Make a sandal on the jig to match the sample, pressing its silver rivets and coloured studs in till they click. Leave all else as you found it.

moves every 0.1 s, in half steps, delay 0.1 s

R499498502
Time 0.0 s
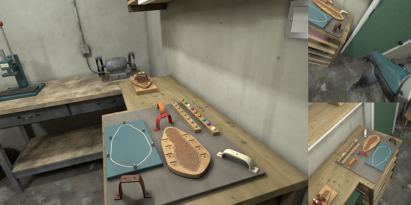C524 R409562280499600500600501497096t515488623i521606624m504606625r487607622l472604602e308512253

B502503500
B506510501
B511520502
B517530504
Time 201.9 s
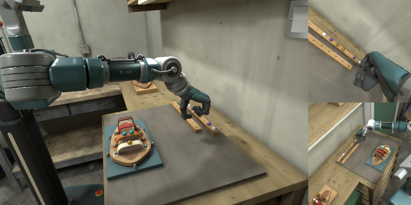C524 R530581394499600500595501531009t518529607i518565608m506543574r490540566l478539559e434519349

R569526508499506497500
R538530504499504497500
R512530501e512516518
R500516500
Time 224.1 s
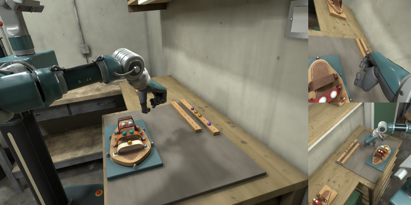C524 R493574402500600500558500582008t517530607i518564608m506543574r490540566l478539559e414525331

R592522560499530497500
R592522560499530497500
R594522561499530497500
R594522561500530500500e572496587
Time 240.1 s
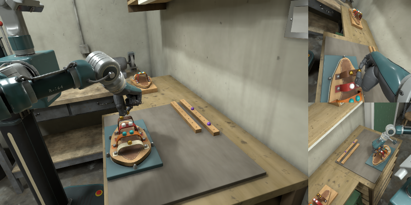C524 R469573398501600500535499594003t518533607i518558608m506544564r490542558l478541552e400528324

Rr500500502
hold
R499500502
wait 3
R499500502
R498504503
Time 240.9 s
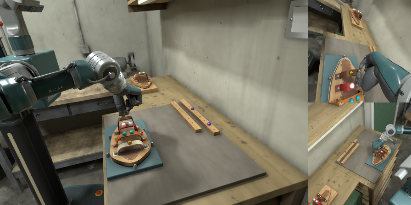C524 R469573398501600500536499593003t518533607i518558608m506544567r490542560l479540554e400528324

R498508503
R498508503
R496508502
R496510502
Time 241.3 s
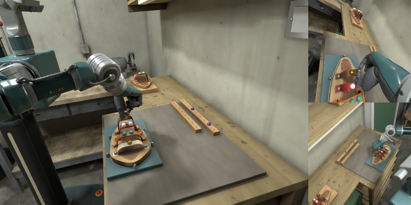C524 R469575398501600500536499593003t518533607i518558608m506544567r490542560l479540554e400528324

R499508502
hold
hold
hold
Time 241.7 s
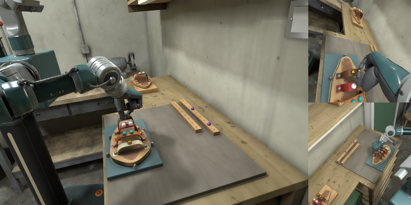C524 R469576398501600500535499594003t518533607i518558608m506544567r490542560l479540554e400529324

R496500502t500501499i500499499
Rt501500500i500499500
Rt500499500i500501500
R498496503t500498500i500502500
R498492503t500497500i500503500
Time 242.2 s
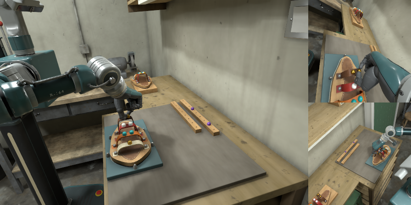C524 R469576398501600500536499593003t518533607i518558608m506544567r490542560l479540554e400529324

R499488502t499504500i500497500m500499508r500498506l500499506
R500490500i500495500
R502496501500498500500t500505500
Rt501503500i501495500
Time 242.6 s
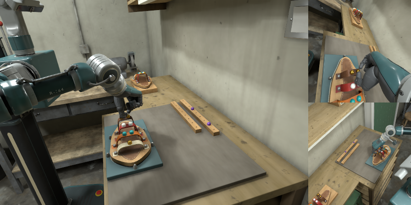C524 R469575398501600500536499593001t517534607i518557608m506543573r490540565l479539558e400528324

Rt500502500i500495500
Rt500502500
Rt500503499i500498499
Rt500504499
